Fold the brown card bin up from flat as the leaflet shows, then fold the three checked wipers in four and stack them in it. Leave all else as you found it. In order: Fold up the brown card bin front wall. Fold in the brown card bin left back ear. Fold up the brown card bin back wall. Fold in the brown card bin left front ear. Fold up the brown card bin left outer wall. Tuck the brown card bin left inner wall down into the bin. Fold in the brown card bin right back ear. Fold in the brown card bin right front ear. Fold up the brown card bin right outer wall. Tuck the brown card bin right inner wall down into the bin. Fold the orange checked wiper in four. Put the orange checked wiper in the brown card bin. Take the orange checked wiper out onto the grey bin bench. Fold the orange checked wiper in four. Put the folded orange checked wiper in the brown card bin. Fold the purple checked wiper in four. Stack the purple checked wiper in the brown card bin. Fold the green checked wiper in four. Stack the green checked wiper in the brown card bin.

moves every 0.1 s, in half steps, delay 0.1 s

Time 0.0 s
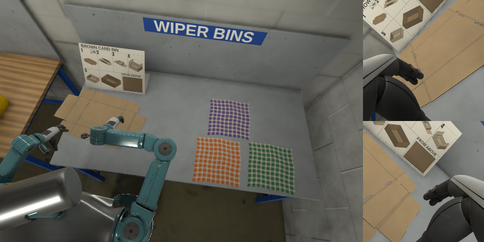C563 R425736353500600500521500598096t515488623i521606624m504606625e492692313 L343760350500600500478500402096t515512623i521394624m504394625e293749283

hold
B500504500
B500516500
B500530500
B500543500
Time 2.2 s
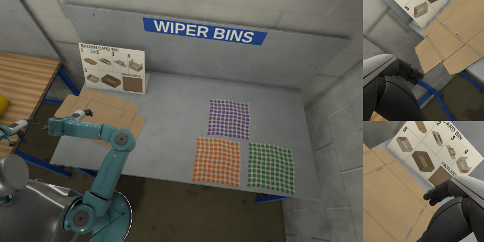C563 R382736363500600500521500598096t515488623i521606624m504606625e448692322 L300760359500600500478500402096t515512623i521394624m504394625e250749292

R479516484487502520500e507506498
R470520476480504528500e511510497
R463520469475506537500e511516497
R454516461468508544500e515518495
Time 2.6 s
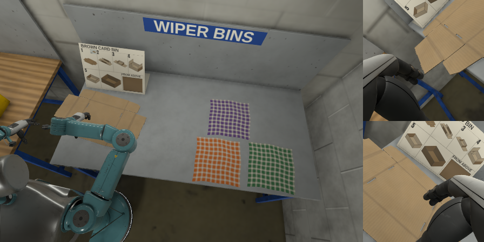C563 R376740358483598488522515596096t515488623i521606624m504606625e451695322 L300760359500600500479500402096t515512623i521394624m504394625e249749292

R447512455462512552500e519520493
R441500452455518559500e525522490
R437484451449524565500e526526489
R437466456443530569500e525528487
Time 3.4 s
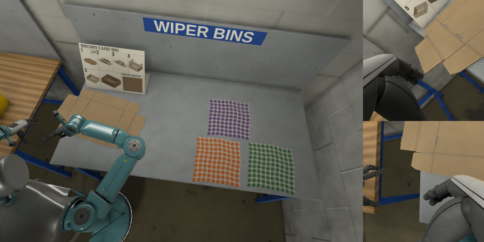C563 R348725341407513465496590543096t515488623i521606624m504606625e461706317 L300760359500600500478500402096t515512623i521394624m504394625e250749292

R504400555406556580500e530538476
R525410579404558580500e527538476
R543430598402558579500e520538478
R554460608406556574500e510540482
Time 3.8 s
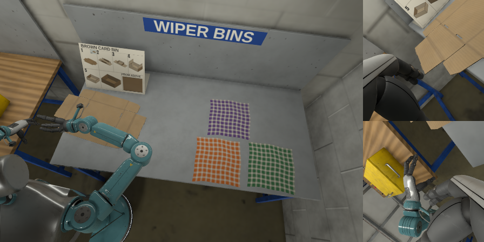C563 R350702356416450520448584489096t515488623i521606624m504606625e466713312 L300760359500600500478500402096t515512623i521394624m504394625e250749292

R558494609411554568500e499542489
R551524605418554558500e487544496
R541550601422556548500e471546506
R530562592426554541500e455546514
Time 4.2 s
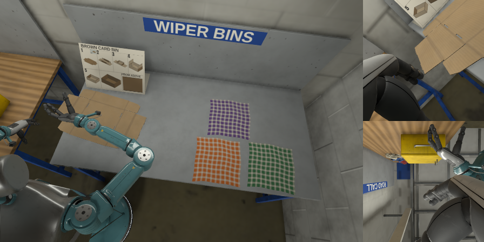C563 R364702382462453580410538479096t515488623i521606624m504606625e464722311 L300760359500600500479500402096t515512623i521394624m504394625e250749292

R529568591424552534500e443544518
R537572587418552537500e436540517
R551578578413552543500e437536513
R562584559408550549500e442532510
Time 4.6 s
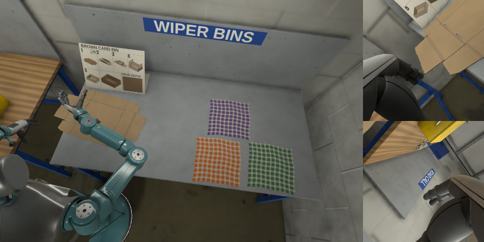C563 R373719402506504600400505506096t515488623i521606624m504606625e451731315 L300760359500600500479500402096t515512623i521394624m504394625e250749292

R564592536405546552500e449530505
R559596513409542550500e456528501
R548596492416538545500e462526498
R538592475424532539500e469524496
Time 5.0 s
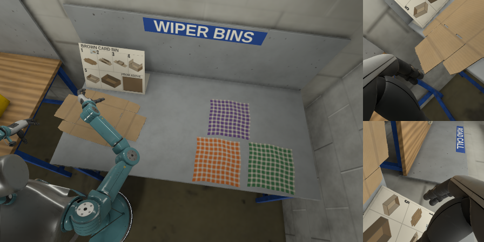C563 R387742407521571568411486542096t515488623i521606624m504606625e442737315 L300760359500600500479500402096t515512623i521394624m504394625e250749292

R529586465432524533500e474524493
R521576459440518527500e477522493
R513564458449514521500e481518494
R509550463458510516500e486514495
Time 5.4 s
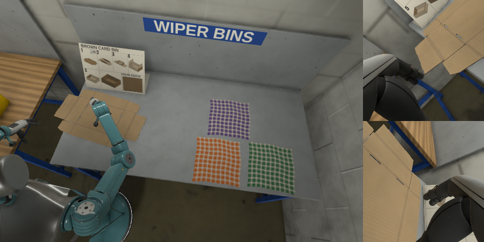C563 R392761398508597523422492563096t515488623i521606624m504606625e437742313 L300760359500600500478500402096t515512623i521394624m504394625e249749292

R507536468468508512500e488510495
R504524477479506508500e493506496
R502512489488502505500e497504497
R501504496e499500501
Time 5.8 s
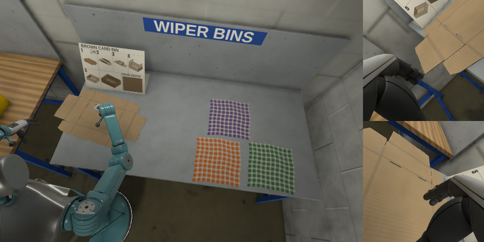C563 R393768390500600501426499568096t515488623i521606624m504606625e435743312 L300760359500600500479500402096t515512623i521394624m504394625e250749292

R500500500
hold
hold
R495508506
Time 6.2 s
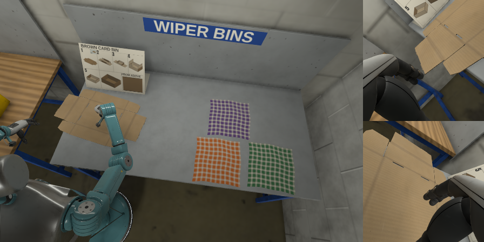C563 R393769390500600500426500567096t515488623i521606624m504606625e435743312 L300760359500600500478500402096t515512623i521394624m504394625e249749292

R489516512500498500500
R484526518500494500500
R481532521500492500500
R478536521501492499500e482484514
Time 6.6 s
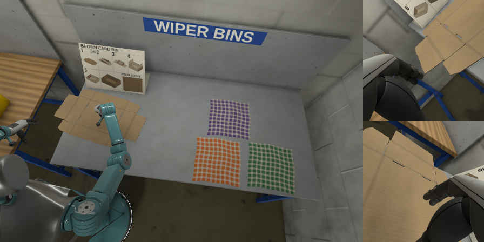C563 R391773393500600499424500565096t515488623i521606624m504606625e431741314 L300760359500600500479500402096t515512623i521394624m504394625e249749292

R477536522503494500500e487478515
R483530519501496501500e488478513
R488520513500496500500e489482512
R495510506
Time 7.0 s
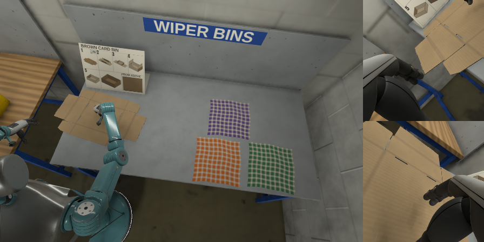C563 R387780397500600500421500562096t515488623i521606624m504606625e428737317 L300760359500600500479500402096t515512623i521394624m504394625e250749292

hold
hold
R500500500
hold
hold
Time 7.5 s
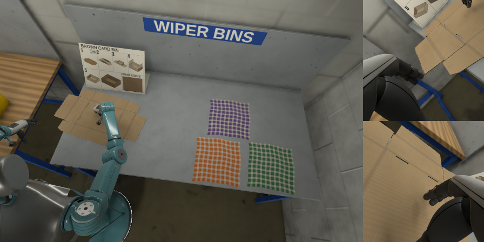C563 R386781398500600500421500561096t515488623i521606624m504606625e428736318 L300760359500600500478500402096t515512623i521394624m504394625e249749292

R500502500
R500504500
R500508500e507498501
R500510500e510496501
R501510501e507496501
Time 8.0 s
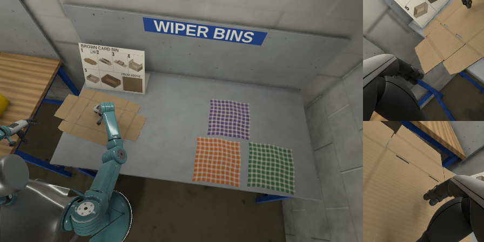C563 R386782398501600500421500561096t515488623i521606624m504606625e429736318 L300760359500600500478500402096t515512623i521394624m504394625e249749292

R500510500e503498500
R500510500e503498500
R499510499e503498500
R500510500
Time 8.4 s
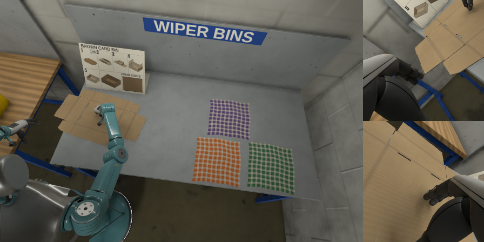C563 R386784398500600500421500561096t515488623i521606624m504606625e430736318 L300760359500600500478500402096t515512623i521394624m504394625e249749292

R500512500
R500512500
R501514499
R501500499
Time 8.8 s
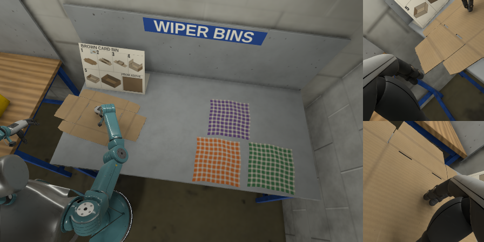C563 R386785398500600501421499561096t515488623i521606624m504605625e430736318 L300760359500600500478500402096t515512623i521394624m504394625e250749292

R501498499499500499500
hold
R500500500
hold
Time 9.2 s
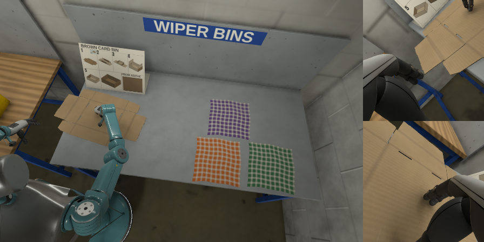C563 R386785398500600501421499561096t515488623i521606624m504607625e430736318 L300760359500600500479500402096t515512623i521394624m504394625e249749292

hold
R501502499
R501504499499500501500
R500508500500498503500
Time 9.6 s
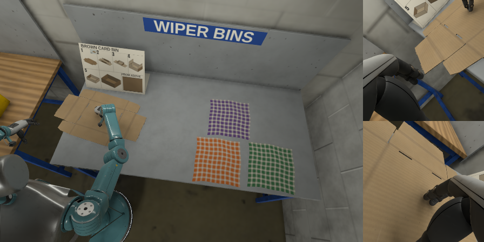C563 R386785398499600501421499561096t515488623i521606624m504607625e430736318 L300760359500600500478500402096t515512623i521394624m504394625e249749292

R500508500500498503500
R501508499
R501510499
hold
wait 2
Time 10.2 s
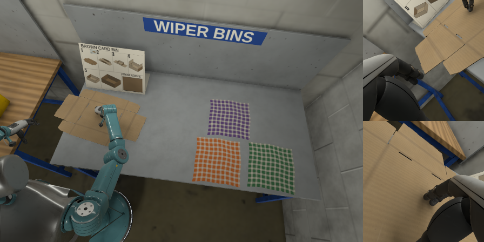C563 R386785398498600502420497560096t515487623i521606624m504606625e430736318 L300760359500600500478500402096t515512623i521394624m504394625e250749292

hold
R497512497t500501500
R491512495
R483510492499498499500m501501501
R475510489499496499500t501502501
R470510486497494500500t501503501
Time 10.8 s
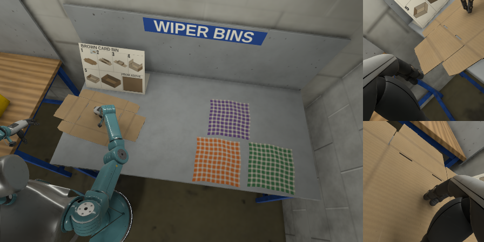C563 R383785397498600502420497560096t514486622i521606624m503607625e429737317 L300760359500600500478500402096t515512623i521394624m504394625e250749292

R470510486497494500500t502503501
R468510487497494500500
R467510486t503504502
R468510485499496499500m502498501
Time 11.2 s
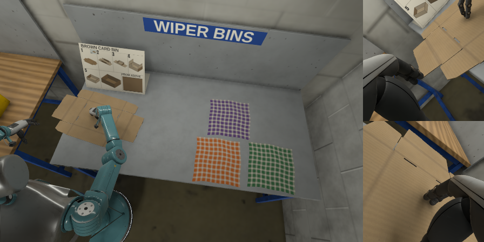C563 R377785395497600502418497557096t514486622i521606624m504608625e427738317 L300760359500600500478500402096t515512623i521394624m504394625e250749292

R470510486499494499500t503505502
R468510487497494500500
R468510487496494499500t503506502
R470510486t503506502m501498500
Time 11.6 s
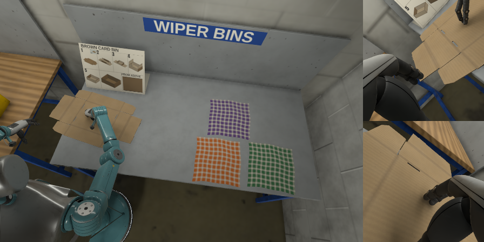C563 R371785393497600501416497554096t515487623i521606624m504607626e424738317 L300760359500600500478500402096t515512623i521394624m504394625e250749292

R470510486499496499500
R470510486499494499500t503504501m501498500
R470510486497494500500
R470510486497494500500t503504501
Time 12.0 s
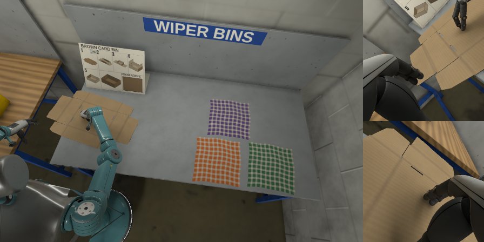C563 R365785391497600501414497551096t516488623i521606624m505606625e421738317 L300760359500600500478500402096t515512623i521394624m504394625e249749292

R467510486
R468510487499496499500m500499501
R470510486499494499500
R474510487
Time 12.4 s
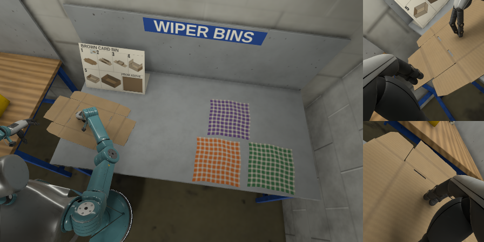C563 R359785388498600501412497548096t516489623i521606624m504606625e417738317 L300760359500600500478500402096t515512623i521394624m504394625e249749292

R478510488497496500500t501503500
R485510492
hold
R497510497t500504500
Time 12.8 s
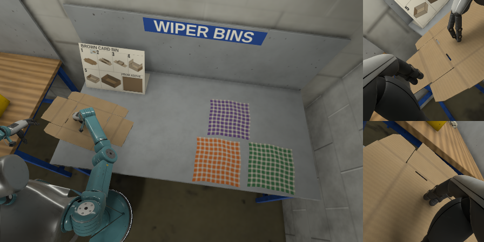C563 R356785387497600501412497547096t517490623i521606624m504606626e416738317 L300760359500600500478500402096t515512623i521394624m504394625e249749292

Rm501500500
hold
hold
Rt500502501
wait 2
Rt500503501
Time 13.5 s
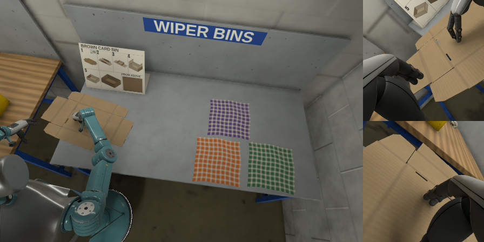C563 R355785387497600501412497547096t516490623i521606624m504606625e415738317 L300760359500600500478500402096t515512623i521394624m504394625e249749292

hold
Rt499503500m502501500
hold
hold
hold
hold
hold
hold
Rm500500501
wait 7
Rm499500500
hold
hold
hold
R504506501503502497500
R507502504507504495500e517504499
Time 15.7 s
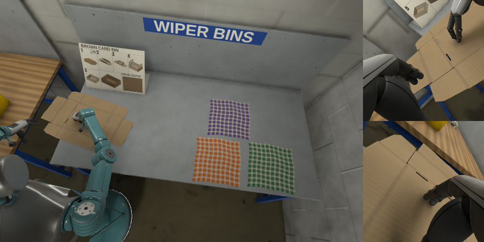C563 R355785387498600501411497546096t515490622i521606624m504607625e416738317 L300760359500600500479500402096t515512623i521394624m504394625e249749292

R515498508510504492500m500499500e526498502
R519494512514504491500e531496504
R519494515517506491500t500498501e531494504
R519498515518506489500t500496501e530492503
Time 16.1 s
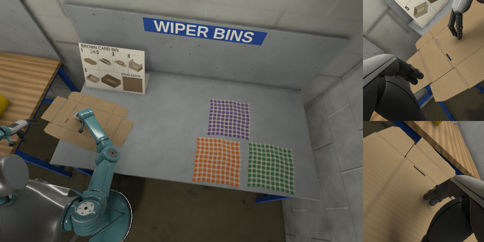C563 R359784389504599510413499549096t515493623i521606624m504606625e422738317 L300760359500600500478500402096t515512623i521394624m504394625e249749292

R518502513518506489500t500496500e527492503
R516504512515506492500e523492504
R513510509510504492500e516492503
R507512504e509494502
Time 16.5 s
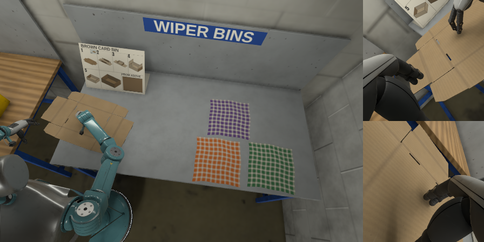C563 R363785393511597521415499553096t515488623i521606624m504606625e427736318 L300760359500600500478500402096t515512623i521394624m504394625e250749292

R504508501501500499500e504498501
hold
hold
hold
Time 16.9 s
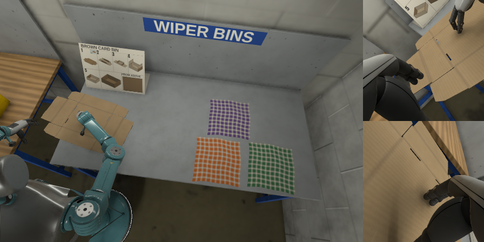C563 R363786393513597522415499553096t515488623i521606624m504606625e427735319 L300760359500600500478500402096t515512623i521394624m504394625e249749292

hold
R501508501
hold
R503510500m500501500
hold
R504510501i500499501
hold
Rt500500499
R501512501t500499499
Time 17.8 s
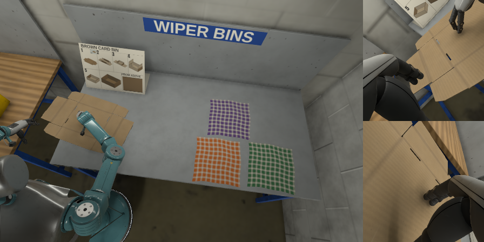C563 R363786393512597523415498553096t515487623i521606624m504606625e427735318 L300760359500600500479500402096t515512623i521394624m504394625e249749292

R499512499500498500500t499498498
R496510496499496499500t499497498
R493512496499494499500
R488512495499494499500t500497499
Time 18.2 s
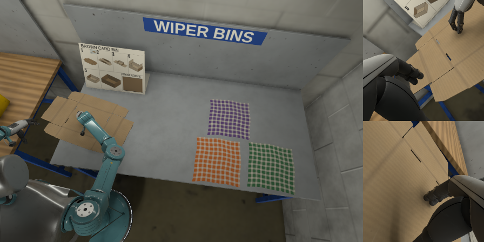C563 R362786393511596524414497551096t514485620i519603625m504607625e427735318 L300760359500600500478500402096t515512623i521394624m504394625e250749292

R485512492497492497500
R484512491497492497500i503503499m501500500
R487514491497492497500
R487514491497490497500i504504499
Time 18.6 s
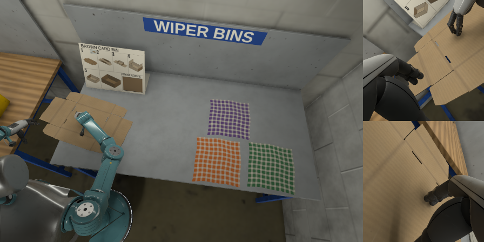C563 R360786392510596525412497547096t514483620i519604625m504607625e426736318 L300760359500600500478500402096t515512623i521394624m504394625e250749292

R484514491497490497500
R484514491497490497500i505504499
R484514491497492497500
R485514489497492497500
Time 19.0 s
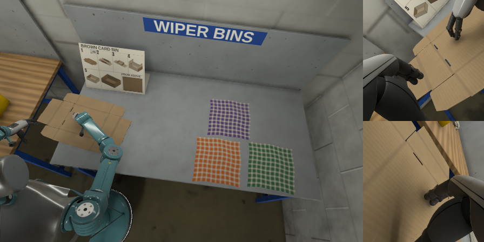C563 R357786391508596526409497542096t514482619i521607624m503607625e424735319 L300760359500600500478500402096t515512623i521394624m504394625e250749292

R485514489497490497500
R487514491i503500500
R488514492496494499500t501501501
R491514492494494497500i503499501m502499501
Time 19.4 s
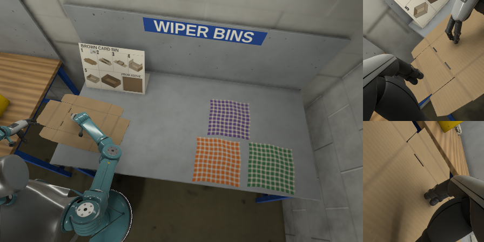C563 R354786390507596526408496538096t514480619i521608623m503607625e423735319 L300760359500600500478500402096t515512623i521394624m504394625e250749292

Rt502503501
Rt502505501i502498501
R498514496497498497500i502498501m503499501
Rt502505502m503499500
hold
Rt502505502i501498501
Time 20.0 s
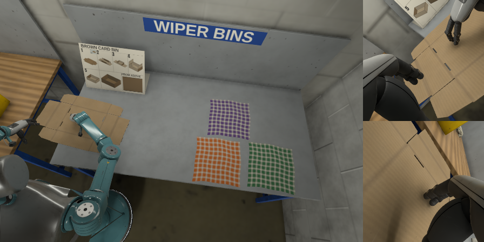C563 R354786390507596525407497537096t514482620i522607624m504607625e422735319 L300760359500600500478500402096t515512623i521394624m504394625e249749292

Rt502505502i501497501
R500514494t502506502
Rt503506502i501497501 Lt502499500i500499499
Rt503507502 Lt527482502i501494497m500494499
R498514496t503508503m501498501 Lt554452492i503477488m500480496
Rt504509503i501496501 Lt558423473i504470481m500466487
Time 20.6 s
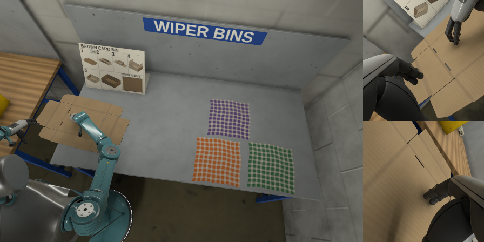C563 R354786390508596525407498537096t514484621i522607624m505607625e422735319 L300760359500600500479500402096t529505625i522391623m504391625e249749292

Rt504510504 Lt528409455i504472479m500465484
Rt504512504 Lt491424457m500476485
Rt505513504i500496502
Rt505513503 Li501495494m500494493
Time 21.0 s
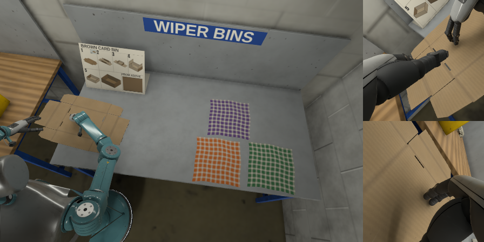C563 R354786390508596525407498537096t514486622i522606624m505606626e422735319 L300760359500600500479500402036t570408580i526360601m504353609e249749292

Rt505513503m500499500 Lt490494497m500495494
R500514497t505513503
Rt505514504
R500512497m500498500
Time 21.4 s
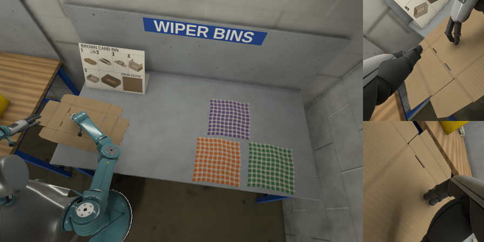C563 R354786390508596525407498537096t515488623i521606624m505607625e422734319 L300760359500600500479500402029t555397575i527357597m504347602e249749292

Rt505514504 Lt500499500
L497504500500502500500
L490516499499508499500
Rt506511503 L481530497498514496500
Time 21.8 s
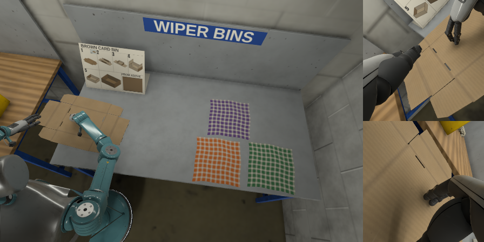C563 R354786389508597525407499536096t515490624i521606624m504605625e422734319 L299761359500600500477500403029t555396575i527357596m504347602e249750290

Rm500500501 L473546489497522494500
R500512497m500501500 L468556482497530494500
Rt506510502 L470554473498532493500
R499512499t506509502 L476548464498530493500
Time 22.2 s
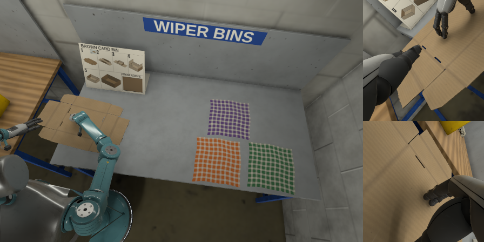C563 R354786389508597525407499536096t515491624i521605624m504606626e422734319 L294771355504600498460499409029t555396575i527357596m504347602e248750276

Rt506508502 L483542450497530494500
Rt506508502 L488536438495528493500
R500510497t505507502 L494532430494528492500
Ri500498500 L499532429493526493500
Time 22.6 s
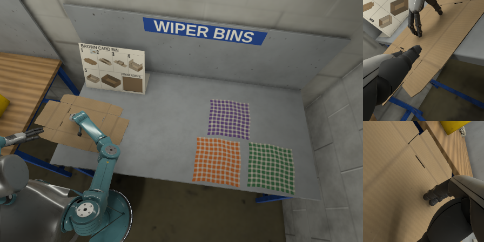C563 R354786389509597525407499536096t515490624i521605624m504606625e422734319 L291779343509599494441500419029t555396575i527357596m504347602e249748261

R499512499 L508542443494522495500
Rt506506502 L516550461494518495500
L522554479496512496500
Ri500497501 L522552493497506497500e518518498
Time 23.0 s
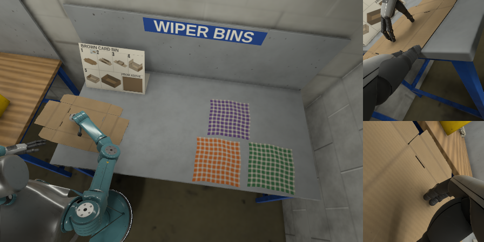C563 R354786389508597525407499536096t515490624i521605624m504606625e422734319 L293788332512599488429500430029t555396575i527357596m504347602e252748254

Rt505506501i500495501 L519538506
Rt505505501i500494502 L514524515
Ri500493502 L511514521
Ri500491503 L510506525
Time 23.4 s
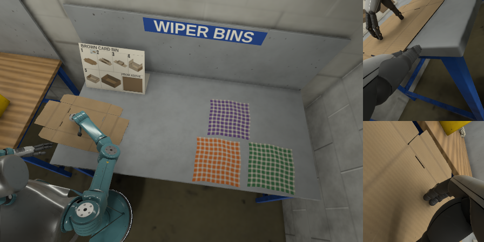C563 R353785389508597525407498536096t515489623i521604624m504606625e421734319 L297796333512598487428500431029t555396575i527357596m504347602e254752257

Ri500491502 L510500525
Ri500490502 L505496521m500500501
L505486515m500499499
Ri502492502 L506478511m499497497
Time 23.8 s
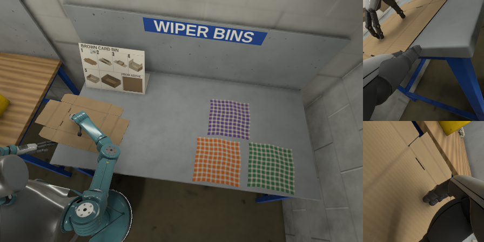C563 R353785390508596525407498536096t516489623i519599625m504606625e422734319 L298796338512598487428500431028t555396575i527357596m505350605e253753261

Ri502491502 L506474508m499497497
L506474505m499495495
Rt504505501i503493502 L507474504m499493492
L510472504m500492491
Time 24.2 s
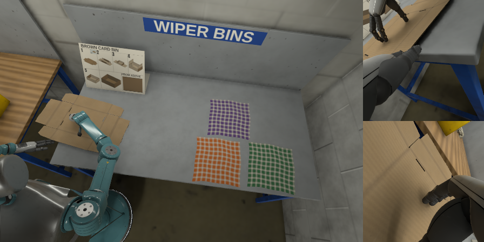C563 R353785390507596525407497536096t516490623i519598626m504606625e422734319 L299791338512598487428500431027t555396575i527357596m504351608e252752263

L512472505m501492490
Rt503503500 L512474508m501492489
Rt503502500i503494501 L513474509m501492489
R503514494i503495501 L513474509m501492491
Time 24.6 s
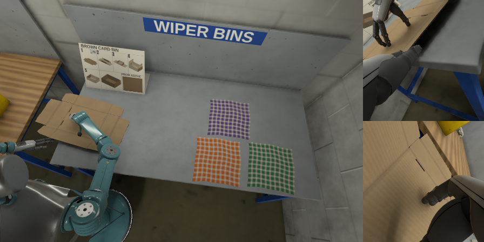C563 R353785390507596525407497537096t516490623i520597627m504606625e422735319 L301786339512598487428499431028t555396575i527357596m504350605e251752266

Ri503496500 L515476511m501494493
R501514496t503503500i503497500 L515478513m501494493
L514478515m501494492
Ri503497501 L514480515
